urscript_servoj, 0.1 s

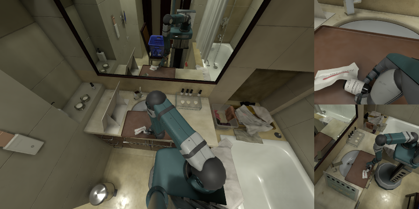R joints -43 72 120 -47 63, 344 316 815, -20 55 -81, 95 -8 -29, 12, tips 15 28 124, 15 66 125, 6 45 63. Torso joints 813. Base. Head 8 55. Camera 12 183 1754, 57 8 -82, 14 -99 0
servoj([-0.7526, 1.2647, 2.1009, -0.8275, 1.0972])
rq_move(222)
set_thumb([0.015, 0.028, 0.124])
set_index([0.015, 0.066, 0.125])
set_middle([0.006, 0.045, 0.063])
set_torso([0.813])
set_base([0.000, 0.000, 0.0000])
set_head([0.1403, 0.9587])

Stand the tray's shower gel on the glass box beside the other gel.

servoj([-0.6757, 1.2629, 2.1513, -0.8544, 1.0599])
rq_move(255)
set_thumb([0.015, 0.036, 0.122])
set_index([0.016, 0.057, 0.123])
set_middle([0.007, 0.045, 0.063])
set_base([0.000, 0.000, 0.0004])
set_head([0.1400, 0.9570])
